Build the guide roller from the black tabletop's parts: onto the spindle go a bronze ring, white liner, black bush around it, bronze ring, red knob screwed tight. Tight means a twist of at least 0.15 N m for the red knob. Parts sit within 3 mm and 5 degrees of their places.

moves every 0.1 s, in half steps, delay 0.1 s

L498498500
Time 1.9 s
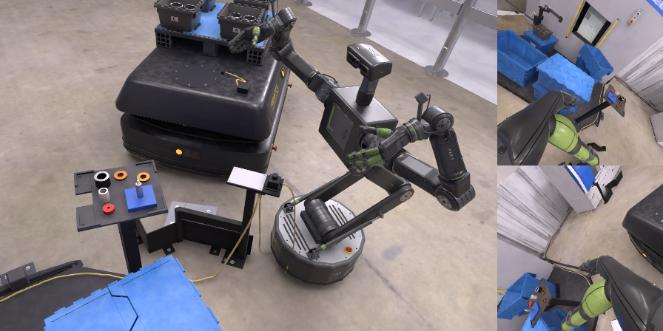C542 R509653599455533417424534555096t515488623i521606624m504606625r487607622l472604602e559687672 L595655456423543547538472588096t515512623i521394624m504394625r487393622l472396602e684691448

R498496500 L498494500
R498484502e500486500 L500484502e500486500
R500470502e500470502 L500470502e498472498
R500458502e502456502 L500458502e498460498
R498450502e500450498 L498448500e502448502
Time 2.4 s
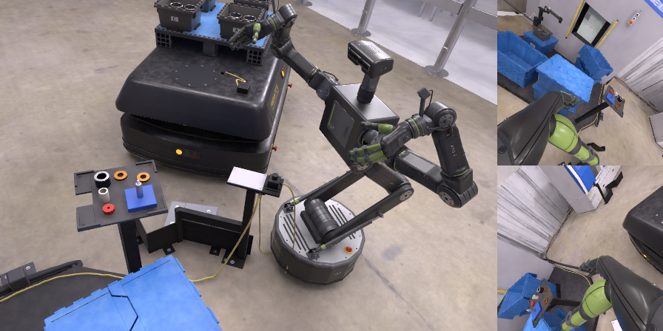C542 R509648598455533417424534555096t515488623i521606624m504606625r487607622l472604602e558683672 L595650456423543547538472588096t515512623i521394624m504394625r487393622l472396602e684687448

R498442502e497450493 L498444500e505442507
R500452500e499456496 L500452502e504452503
R500458500e500458500 L500456502e502456500
R498458500e500458500 L498456500e500456500
R498458500e500458500 L498456500e498458500
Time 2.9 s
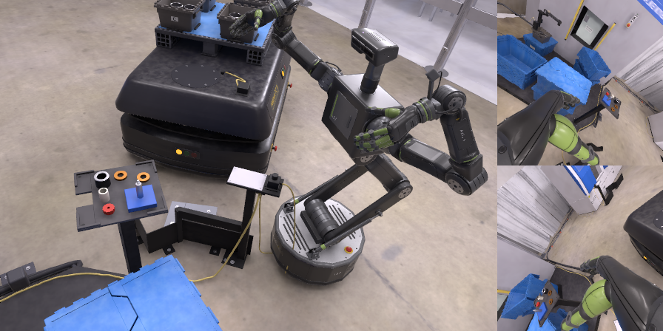C542 R509635599455533417424534555096t515488623i521606624m504606625r487607622l472604602e558671672 L595637456423543547538472588096t515512623i521394624m504394625r487393622l472396602e685674449

R500460500e500460500 L498460500e498462500
R500460502e500462500 L500460502e500462500
R500462502e500462502 L500462502e500464498
R500466502e501462504 L500464502e497468495
R500472500e503468507 L500472500e493476493
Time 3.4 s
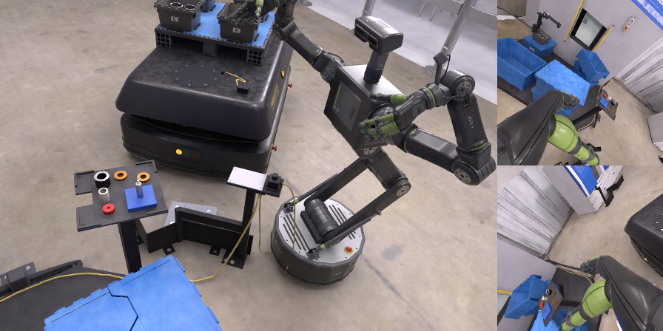C542 R509625599455533417424534555096t515488623i521606624m504606625r487607622l472604602e558660671 L595627456423543547538472588096t515512623i521394624m504394625r487393622l472396602e685663449

L500486500e495488495
L500496502
R500498502 L500498502
hold
hold
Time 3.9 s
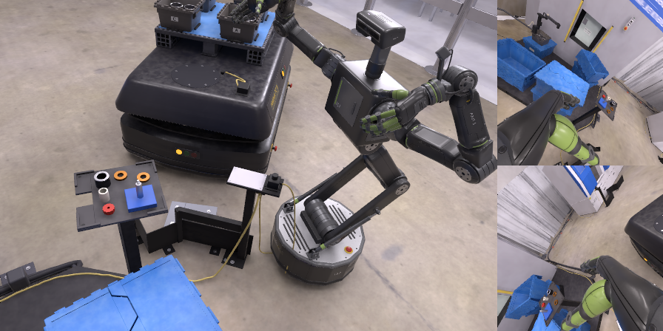C542 R509622598455533417424534555096t515488623i521606624m504606625r487607622l472604602e559655673 L595624456423543547538472588096t515512623i521394624m504394625r487393622l472396602e684660448

hold
Ri499500500m500496500
Ri497500500m500476497r500484501l500495502
Ri496500500m501450480r500456492l502471507
Ri495500500m502446456r502439465l506443491
Rm502468458r503455448l507443463
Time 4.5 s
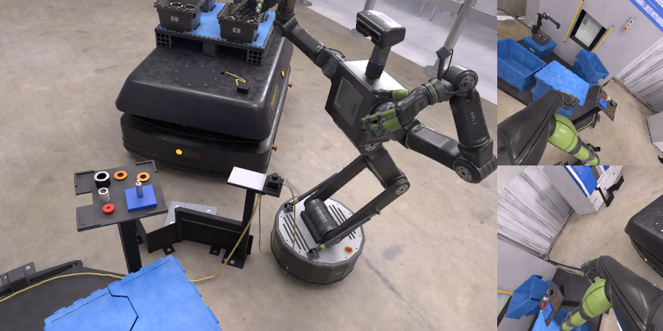C542 R509622598455533417424534555088t515488623i518605624m504577620r487585622l472593607e559655672 L595624456423543547538472588096t515512623i521394624m504394625r487393622l472396602e684660448

Rm501489475l504470455
Rl500494469
Rm500499495l500500491
Rr500500496l501500496
R496506501502500498500t500510501i500484501
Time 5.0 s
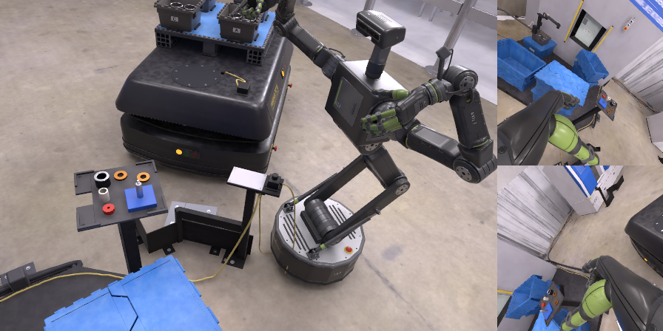C542 R509622598455533417424534555072t515488623i515605624m506543578r490540570l478539563e559655672 L595624456423543547538472588096t515512623i521394624m504394625r487393622l472396602e684660448

R490522498509498498500t500512501i500483498
R482544497517498497500t500513500i500486494
R472568495527498495500t500510496i500492491
R465584492534496492500t500511490i500495493
R463592489536496490500t500505493i500496492
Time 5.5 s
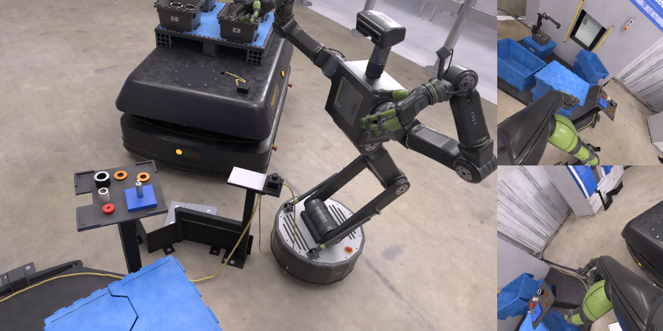C542 R506629598457541420424531557048t515502624i515586620m506544574r490540567l479539560e558657672 L595624456423543547538472588096t515512623i521394624m504394625r487393622l472396602e684660448

R463596489536496490500t499503494
R461596489538496491500t500504495i500499500
R461596489538496493500t500509497i501494500m500500498r500501498l500500498
R463596489536496492500t500502497i500499499m501500500r500500499l500500499
R463594489536496492500t500504501i501495498m500500499r500500498l500500499
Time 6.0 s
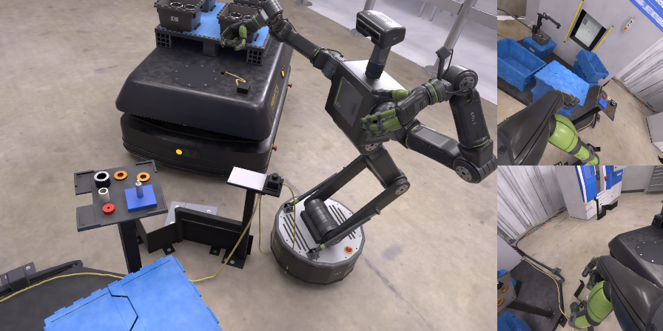C542 R496658595465572440423515562032t515514613i515579613m506544574r490540566l479539559e553662668 L595624456423543547538472588096t515512623i521394624m504394625r487393622l472396602e684660448

R463590489536496492500t501508500i501492497m500500497r500500497l500500498
R469582490532496492500t500498499i500502500m500500501r500500501l500500501
R477564494523498494500t500495496i499506500m500500502e486502477
R487540496515498497500t500494497e491500484
R496514499506500499500
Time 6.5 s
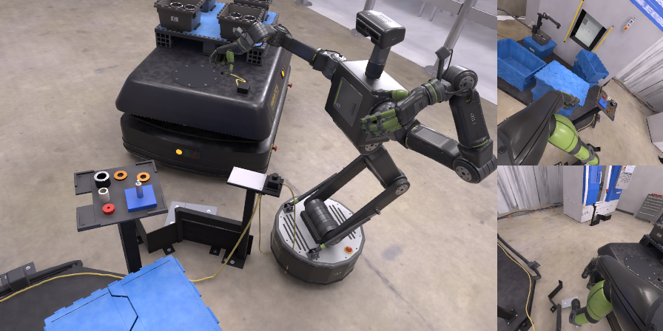C542 R488681593473588462421503562027t515518612i516576610m506543573r490540565l479539559e548665662 L595624456423543547538472588096t515512623i521394624m504394625r487393622l472396602e684660448

R500500502502500500500t500499500i500501500
R502498502
hold
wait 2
R502496502
hold
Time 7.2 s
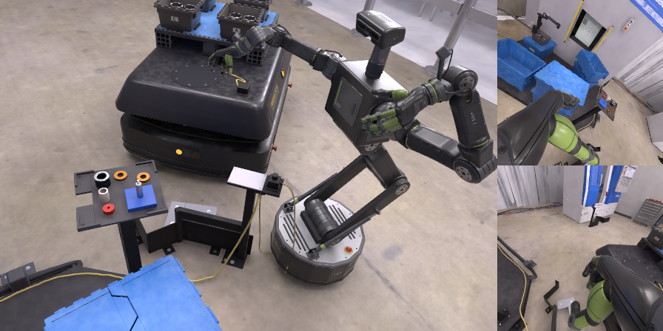C542 R486684593474590466421500561033t515513609i515580610m506544574r490540566l479539560e547665661 L595624456423543547538472588096t515512623i521394624m504394625r487393622l472396602e684660448

hold
hold
B500502500
B502509500
B504520500
R501498494 B507531500
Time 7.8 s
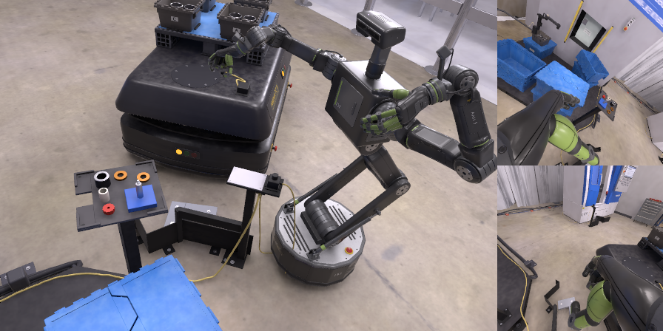C542 R487684592474590466421500561033t515513609i515580610m506544574r490540566l479539560e548665659 L595623455423544547538473588096t515512623i521394624m504394625r487393622l472396602e685660446

B509541500
B511549500
B511554500
B512557500
B512559500
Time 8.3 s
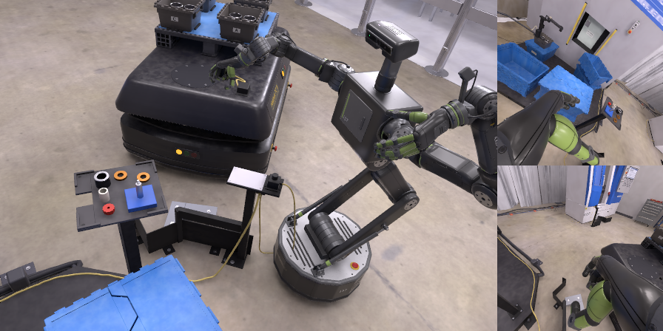C542 R490684565474590466421500561033t515513609i515580610m506544574r490540566l479539560e550665636 L599624428423543547538472588096t515512623i521394624m504394625r487393622l472396602e687660423

B512558500
B512555500
B511549500
B509542500
B506532500
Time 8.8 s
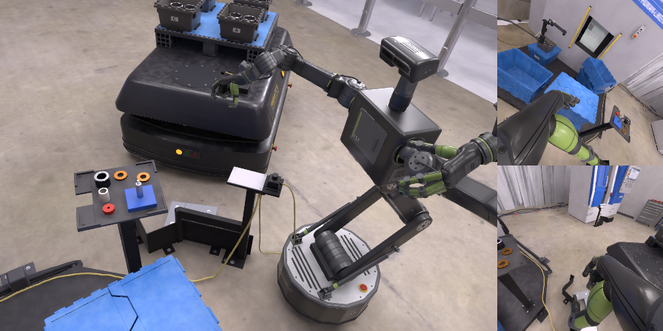C542 R494684535474590466421500561034t515513609i515580610m506544574r490540566l479539560e554665605 L603624397423543547538472588096t515512623i521394624m504394625r487393622l472396602e692660393

B504522500
B502511500
B504503500
B510501500
B519503500
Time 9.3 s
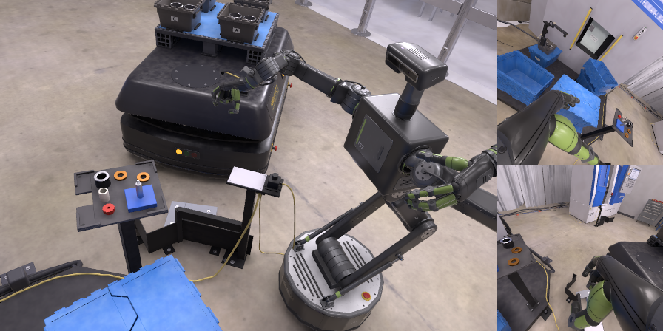C542 R495684528473590466421500561034t515513609i515580610m506544574r490540566l479539560e556665595 L604624391423543547538473588096t515512623i521394624m504394625r487393622l472396602e693659382

B528505499
B536507499
B543509499
B549511499
B554511499
